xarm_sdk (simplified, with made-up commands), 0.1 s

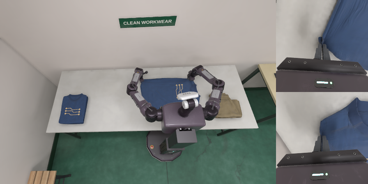R 642 -272 28, 20 10 -98, -98 3 -19, 3. L 646 297 28, 20 -10 -98, -92 -36 -15, 2. Base. Camera -259 289 1554, 44 3 -90, -2 -100 -4
right.set_servo_cartesian([642.4, -271.7, 28.4, -168.7, 6.0, -90.6])
right.set_gripper_position(26)
left.set_servo_cartesian([646.1, 297.2, 27.9, -171.3, -9.5, -70.4])
left.set_gripper_position(19)
base.move(0.0, 0.0, 0.0)

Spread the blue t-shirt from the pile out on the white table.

right.set_servo_cartesian([648.1, -272.5, 27.3, -166.9, 4.6, -90.3])
right.set_gripper_position(281)
left.set_servo_cartesian([651.7, 297.5, 27.2, -169.2, -8.7, -70.4])
left.set_gripper_position(281)
base.move(-0.1, 0.0, 0.0)
